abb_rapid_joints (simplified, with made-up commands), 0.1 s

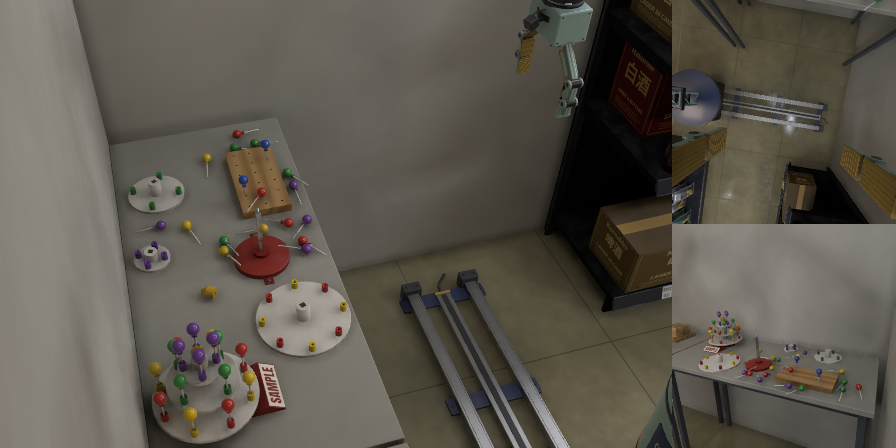R joints 91 34 94 0 52 -91, 14 -799 371, 0 0 -100, 0 -100 0, 176. Torso joints 224. Base. Camera 938 487 1397, -23 -69 -69, -95 31 0
MoveAbsJ [91.2,34.1,94.1,0.2,51.6,-91.3], v10, fine, tool0;
g_MoveTo 175.9;
Set_torso [223.6];
Set_base [0.0,0.0,0.0];

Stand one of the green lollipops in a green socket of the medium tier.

MoveAbsJ [91.2,34.2,93.9,0.0,51.9,-91.2], v200, fine, tool0;
g_MoveTo 176.0;
Set_base [-0.9,-20.0,2.5];
